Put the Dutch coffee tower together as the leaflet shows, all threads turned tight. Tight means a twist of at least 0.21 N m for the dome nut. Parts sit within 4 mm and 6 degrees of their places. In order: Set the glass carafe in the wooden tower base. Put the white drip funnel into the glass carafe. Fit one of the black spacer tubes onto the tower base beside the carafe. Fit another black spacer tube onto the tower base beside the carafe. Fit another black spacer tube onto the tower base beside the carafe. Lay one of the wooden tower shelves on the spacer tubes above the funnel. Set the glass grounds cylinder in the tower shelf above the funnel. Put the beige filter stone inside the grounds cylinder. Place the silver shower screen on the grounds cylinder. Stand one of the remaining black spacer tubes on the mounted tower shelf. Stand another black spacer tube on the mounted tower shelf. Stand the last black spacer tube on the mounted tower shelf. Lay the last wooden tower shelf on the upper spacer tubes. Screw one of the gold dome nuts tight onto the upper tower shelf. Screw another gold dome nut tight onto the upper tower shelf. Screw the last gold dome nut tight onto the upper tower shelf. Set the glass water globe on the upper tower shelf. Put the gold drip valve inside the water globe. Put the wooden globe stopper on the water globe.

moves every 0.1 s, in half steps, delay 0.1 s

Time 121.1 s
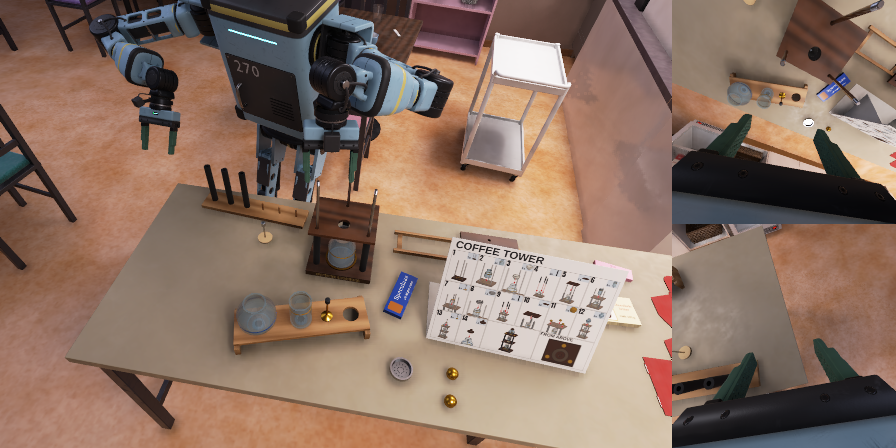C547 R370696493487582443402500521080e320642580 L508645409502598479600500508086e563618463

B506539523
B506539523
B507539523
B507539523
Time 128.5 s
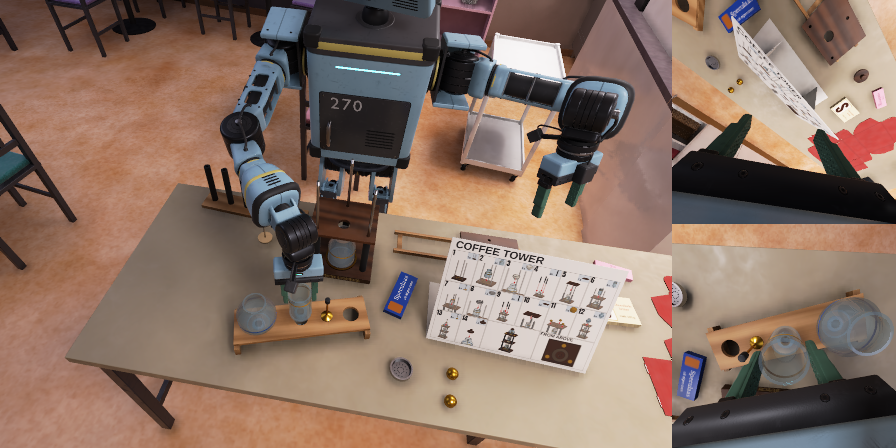C547 R488709373502599486401500488059e450644448 L626645393508598480592500540086e663618462

hold
hold
R504488506500498500500
R508474516500496500500
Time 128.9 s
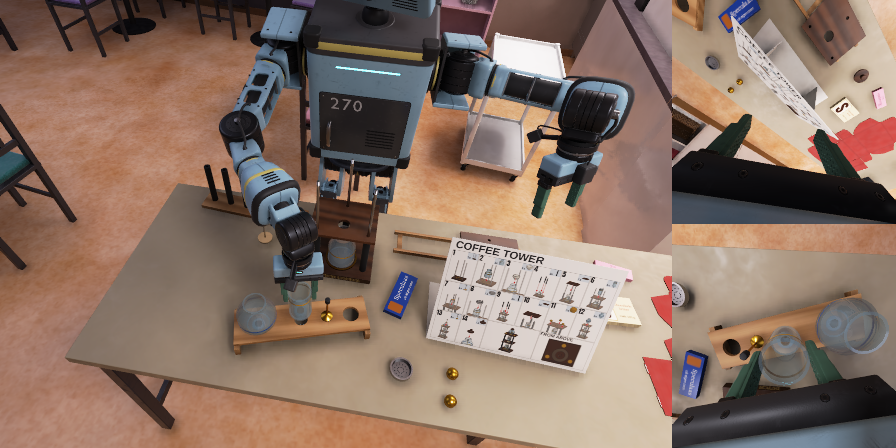C547 R488708373502599486401500487059e450643448 L626645393508598481592500540086e663618462

R514452532500496500500
R522436544500494500500
R524422550500492500500
R526418556502492500500
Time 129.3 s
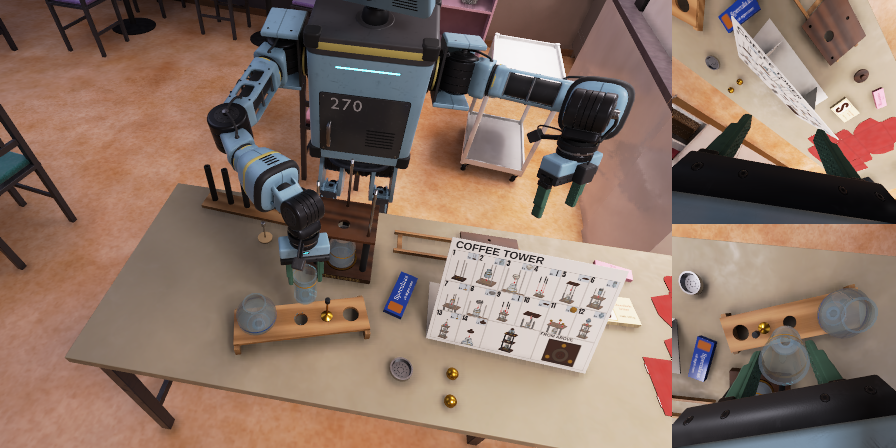C547 R492696381502599486401499483059e444639449 L626645393508598480592500540086e663618462

R528418556502492500500
R528420556502492500500
R528424556500492498500
R530432560500492498500
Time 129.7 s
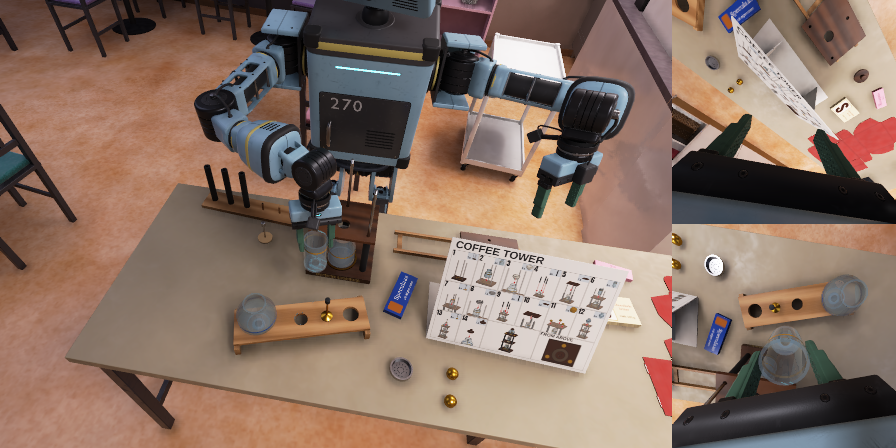C547 R498678393503599486403500477059e438631450 L626645393508598481592500540086e663618462

R534452566502492500500
R536470572502490500500
R538492578500490500500
R539506582500492500500
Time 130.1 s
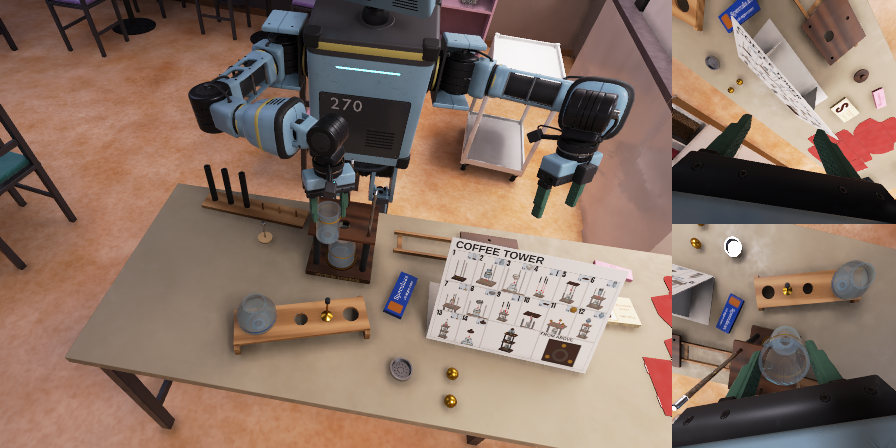C547 R506670408504599486404500471059e435626451 L626645393508598481592500540086e663618462

R541518584502492500500
R539520580502492500500
R530516560
R520510540500498500500
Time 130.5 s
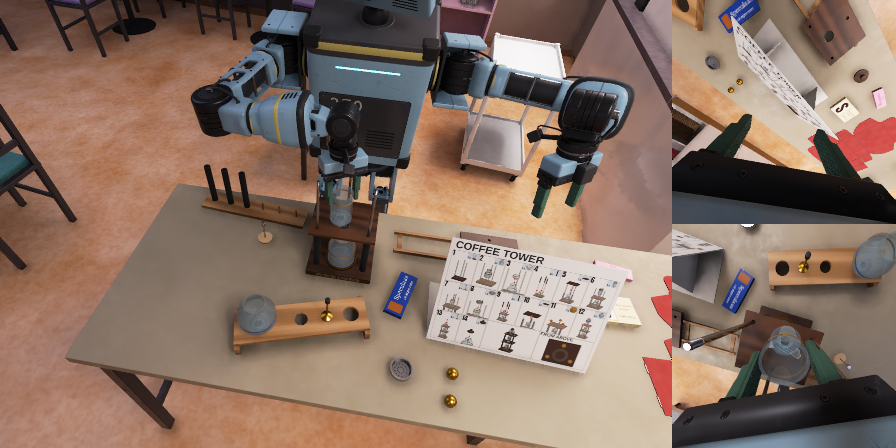C547 R514673426505599487406500465059e436627450 L626645393508598481592500540086e663618462

R510506518500498500500
hold
hold
R500498500
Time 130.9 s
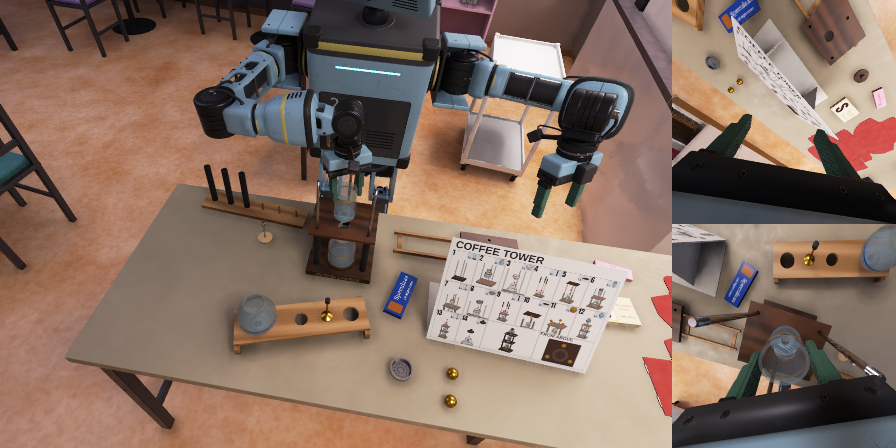C547 R516675429505599487406500465059e438628450 L626645393508598481592500540086e663618462

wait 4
R500500500
R502504500
R502508500
R502508498
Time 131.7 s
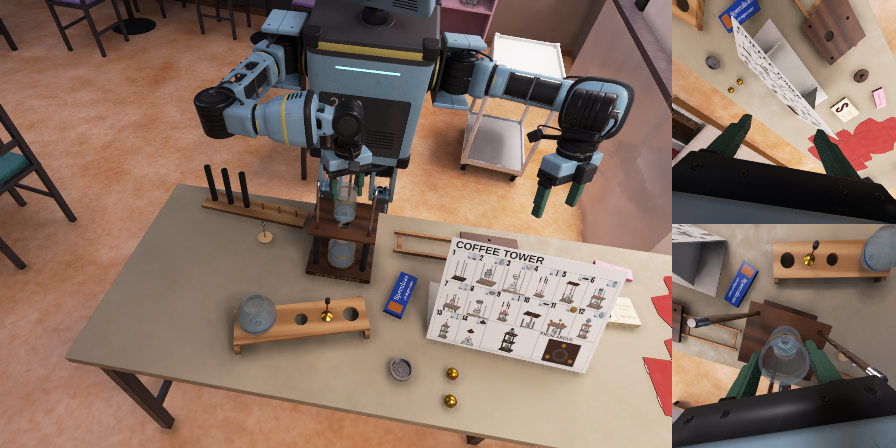C547 R516675429505599487406500465059e438628450 L626645393508598481592500540086e663618462

R502508498
R502510500
R502510502
R500508500
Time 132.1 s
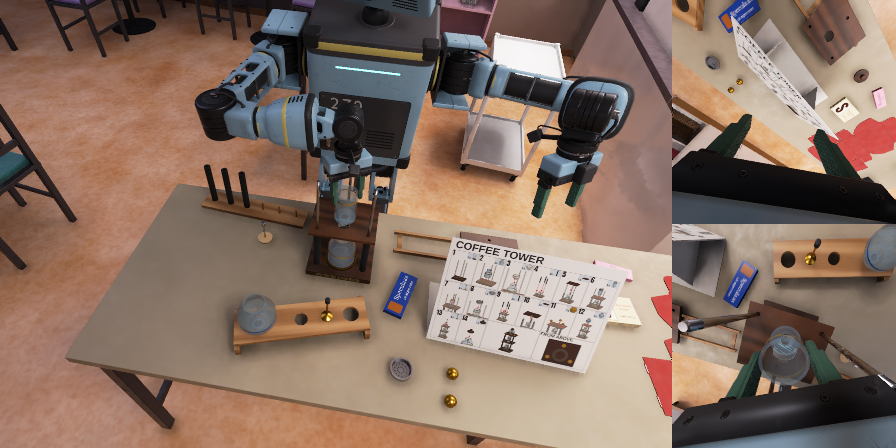C547 R517677429505599487406500465059e438630450 L626645393508598481592500540086e663618462

R500508500
R500508500
hold
R500502500
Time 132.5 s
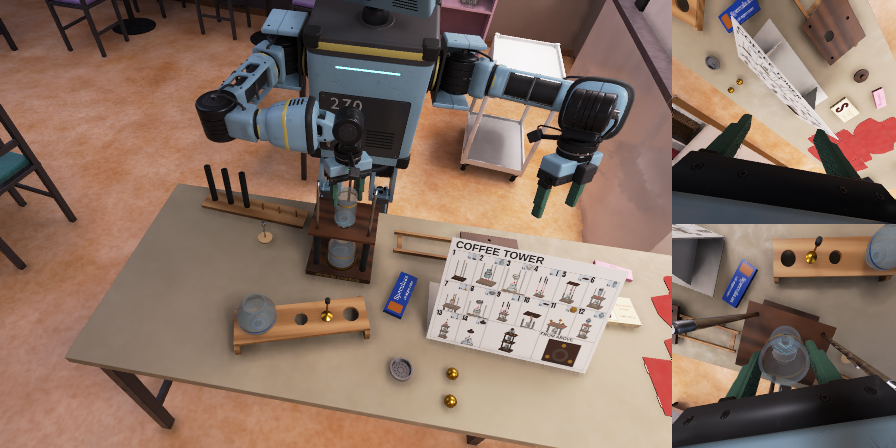C547 R517679429505599487406500465059e438631450 L626645393508598481592500540086e663618462

hold
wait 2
R500500500
R500504500
R500510500
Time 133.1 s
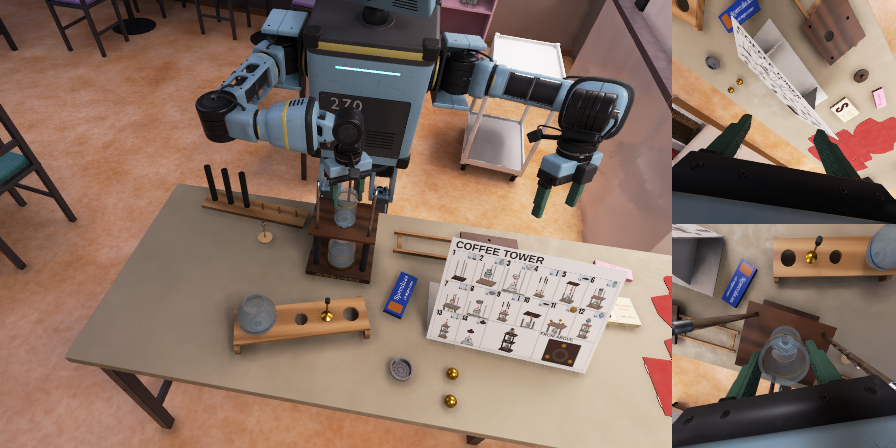C547 R517680429505599487406500465059e438631450 L626645393508598481592500540086e663618462

R500514500
R500516500
R500514500
R500510502
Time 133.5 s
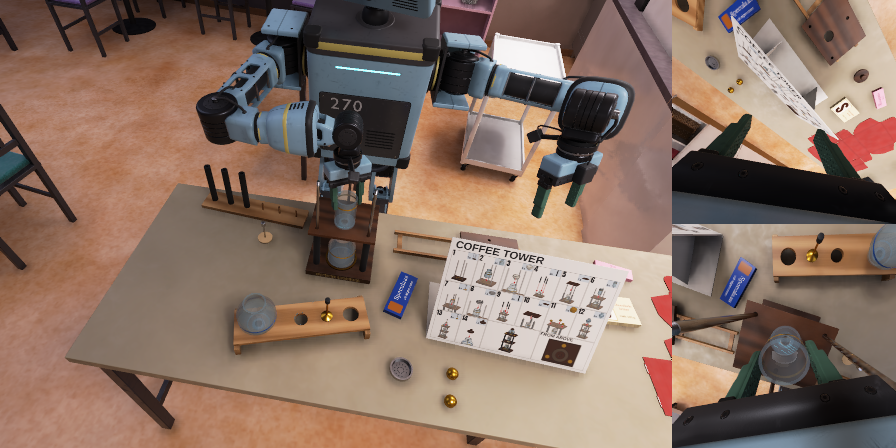C547 R517683429505599487406500465059e438633450 L626645393508598481592500540086e663618462

R500508500500500500514
R500504500
hold
hold
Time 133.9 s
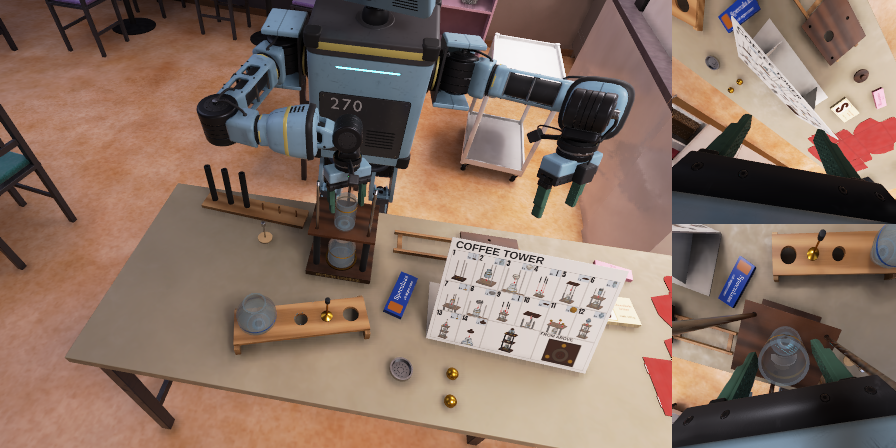C547 R517684429505599487406500465073e438634450 L626645393508598480592500540086e663618462

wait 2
R500488500
R500474500
R500452502
R500434506500502502500
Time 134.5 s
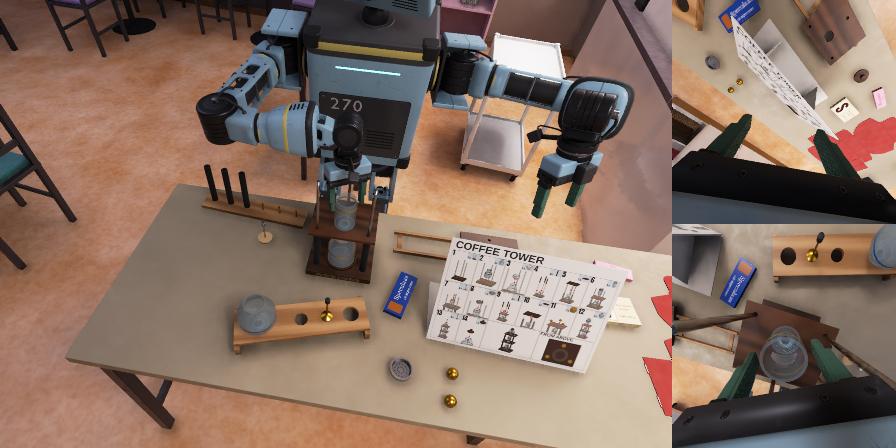C547 R517682429505599487406500465073e438632450 L626645393508598481592500540086e663618462

R498420514502504502500
R494416522504506502500
R480426524504508502500
R466440524506508502462
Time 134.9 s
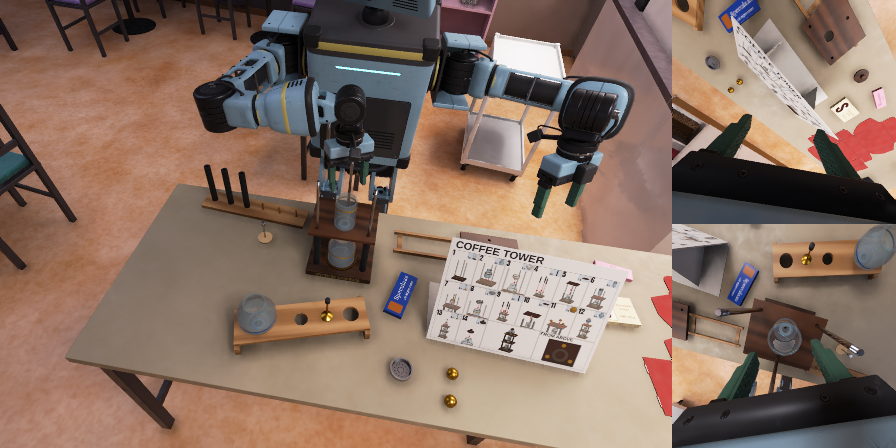C547 R516665432503599488405499467073e439623449 L626645393508598481592500540086e663618462

R446460522506508502500e454472522
R428480520506508502500e436468536
R418508517506508500500e426488544
R416528515504508500500e424512548
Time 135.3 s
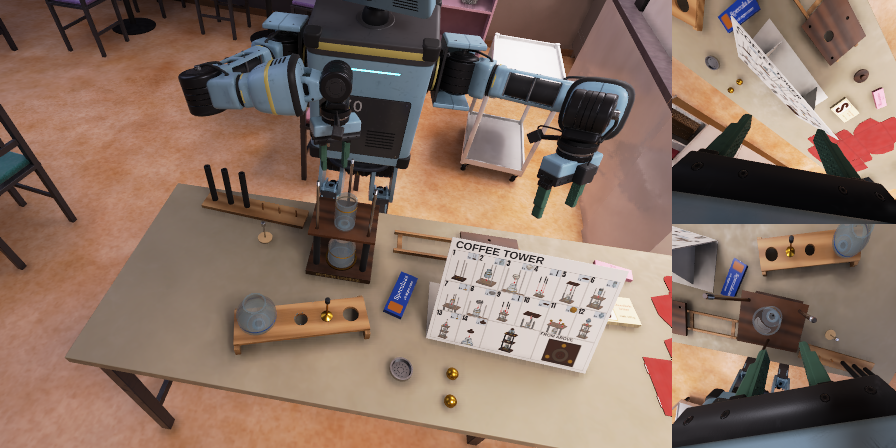C547 R505655437502600492404500473035e429616454 L626645393508598481592500540086e663618462

R422550516504506502500
R430560518504504502500
R438572520504504500500
R442580520504504500500
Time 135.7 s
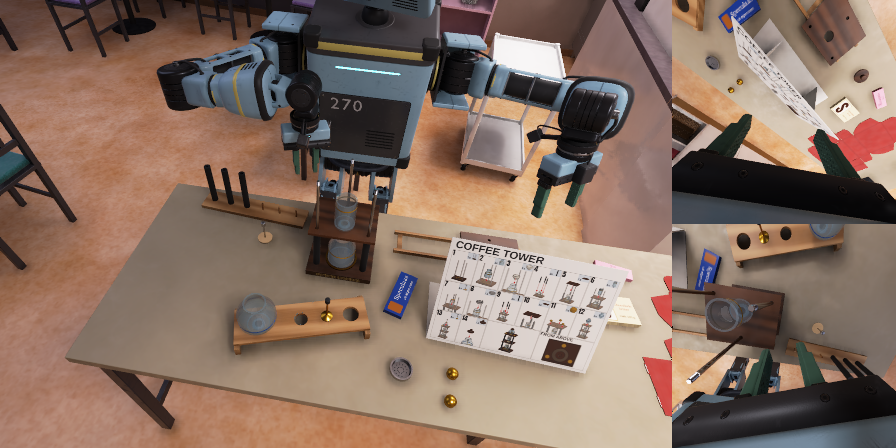C547 R488665441501600494402500478035e413621465 L626645393508598480592500540086e663618462

R442584520504504502500
R444584520502504502500
R444584520502506500500
R444584518502506500500
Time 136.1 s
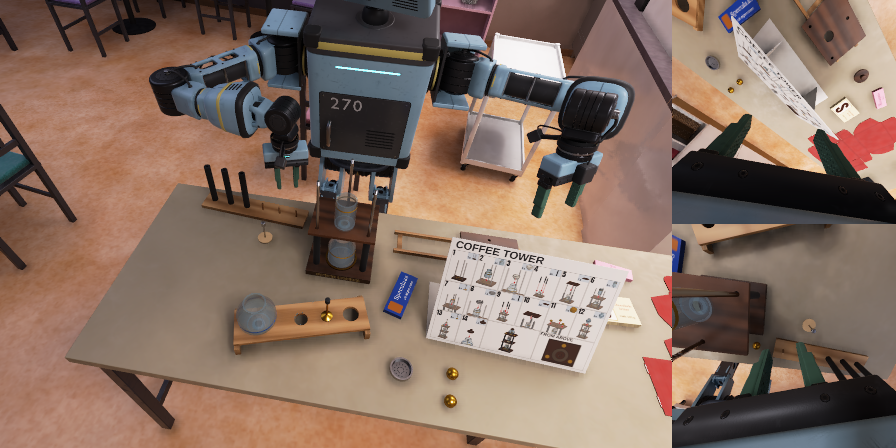C547 R475684445500600497402500481035e403632476 L626645393508598481592500540086e663618462

R444584520502504500500
R446584520502504500500
R448580518502504500500
R450574516502504500500
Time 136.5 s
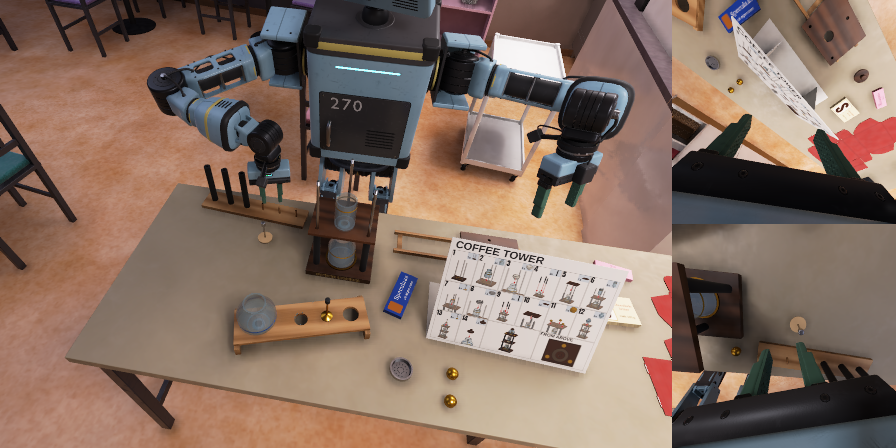C547 R462703449501600499401500485035e396639489 L626645393508598480592500540086e663618462

R462554512
R478532508500502502500
R490514502
hold
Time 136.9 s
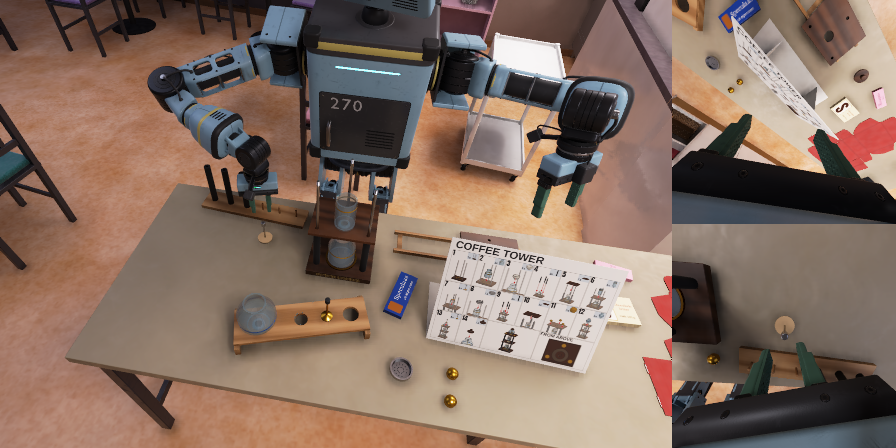C547 R454715452500600500401500487035e393642497 L626645393508598480592500540086e663618462

hold
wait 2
R502508500
R502518500
R500534500
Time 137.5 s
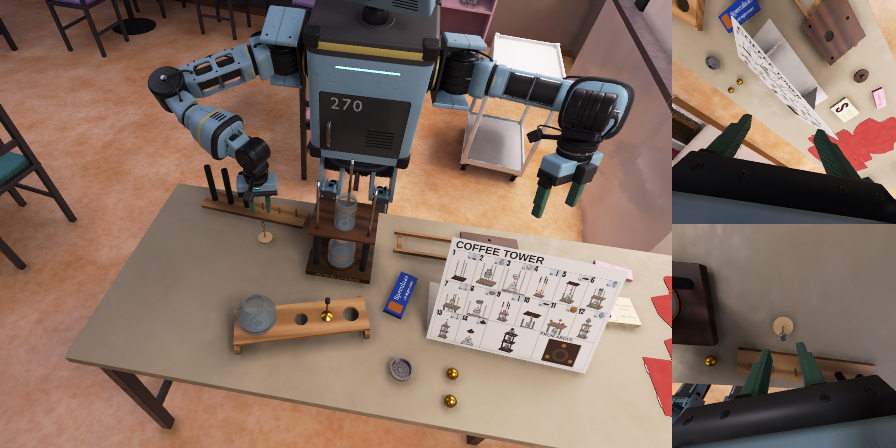C547 R453716452500600500401500487035e393643497 L626645393508598480592500540086e663618462

R500546498
R500552498
R500548500500500498500
R502536500
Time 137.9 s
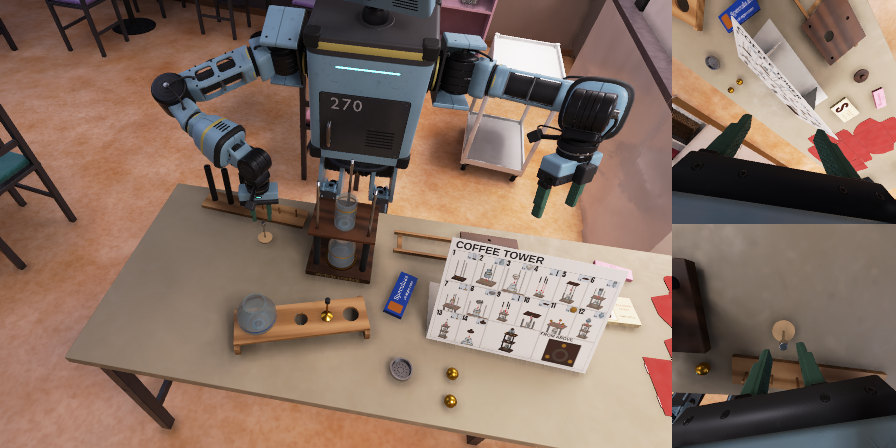C547 R453725452500600500401500487035e395647496 L626645393508598481592500540086e663618462

R500524500
hold
R500502500
hold
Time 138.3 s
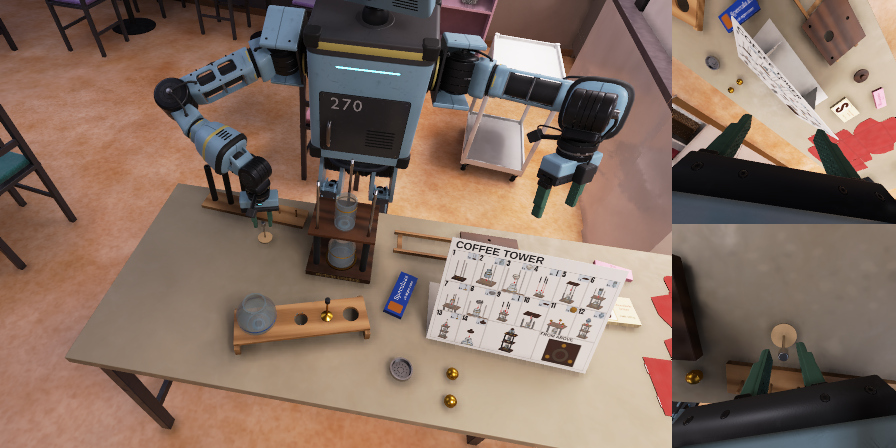C547 R453731452500600500401500487035e395649495 L626645393508598480592500540086e663618462

R500500500500500500475
hold
hold
hold
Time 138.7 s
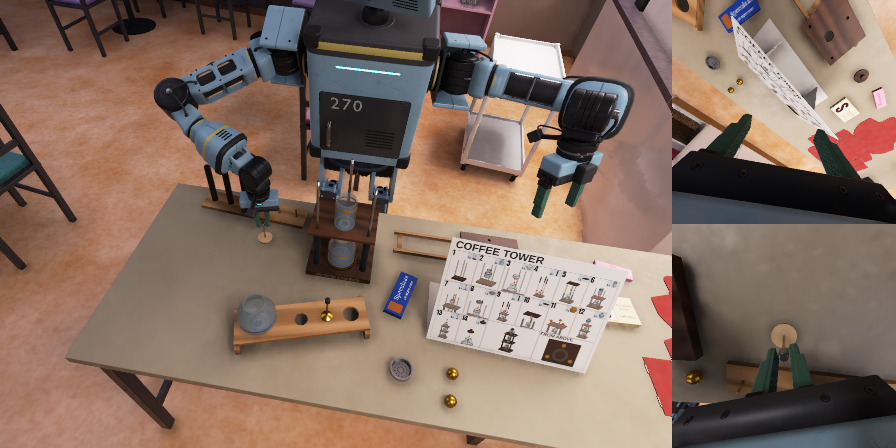C547 R453731452500600500401500487013e395649495 L626645393508598481592500540086e663618462

R500500500500500500495
hold
R500494500500500500504
R500482500
R500474500
R500472500
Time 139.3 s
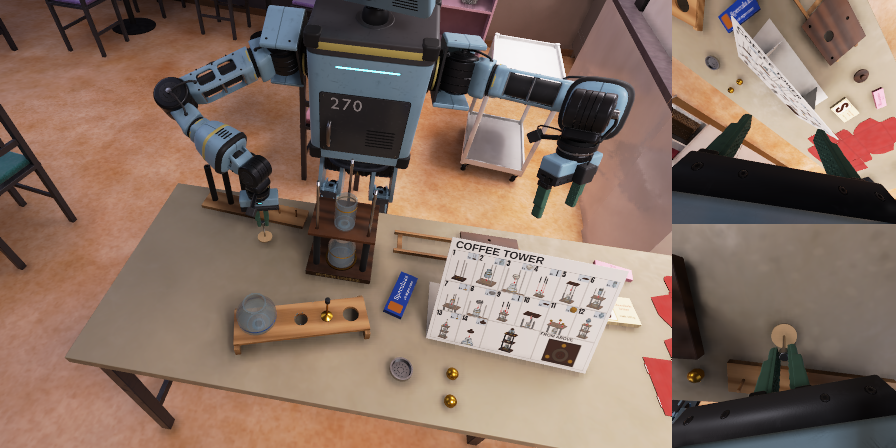C547 R453730452500600500401500487012e395648496 L626645393508598481592500540086e663618462

R500478500
R500490500
hold
hold
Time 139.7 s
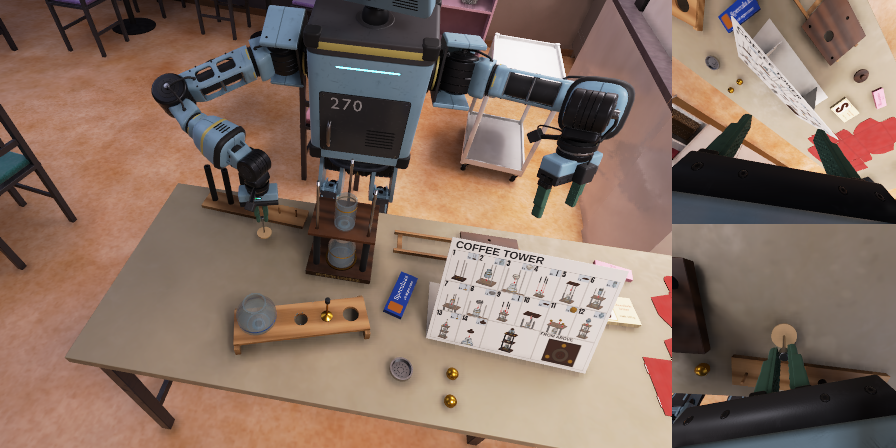C547 R453725452500600500401500487012e394647496 L626645393508598480592500540086e663618462

R506486498500498500500
R516470496
R528448494500496500500
R538430494500494500500e510476466
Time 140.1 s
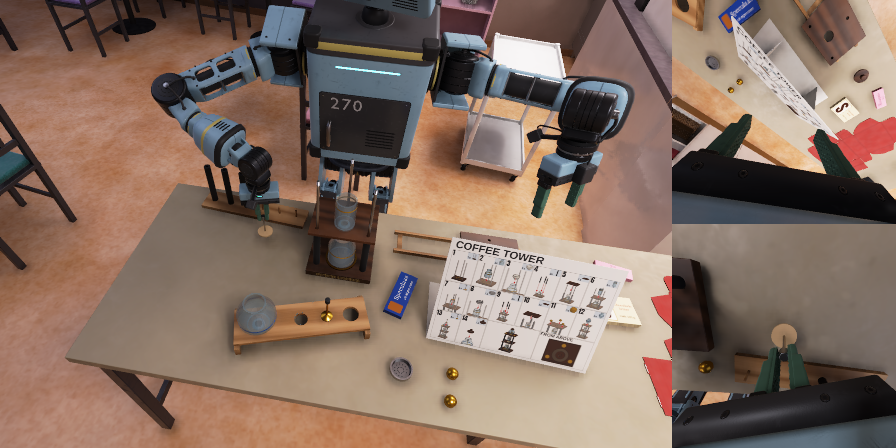C547 R455722452500600500401500486012e395646495 L626645393508598481592500540086e663618462

R546418494500492502500
R548414494502492502500
R548410492502492500500
R548412492500492500500
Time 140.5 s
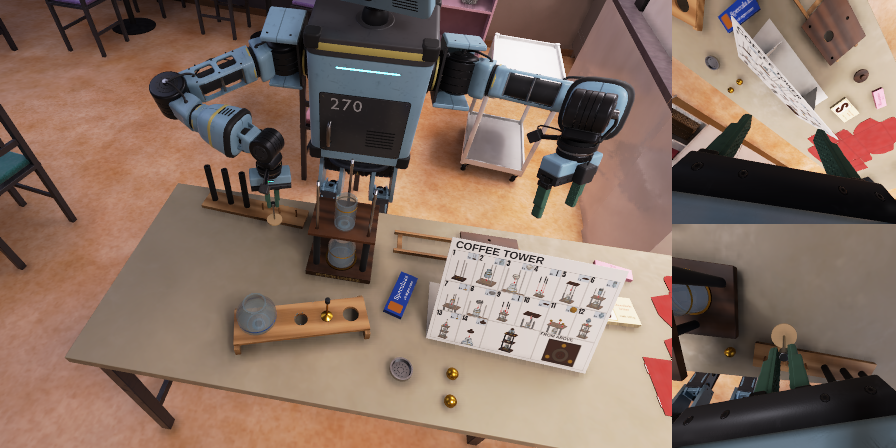C547 R465704450500600500402500481012e397641487 L626645393508598481592500540086e663618462

R548412492500492500500
R548412490500492500500
R550414488500494500500
R554418488500494500500e544454448
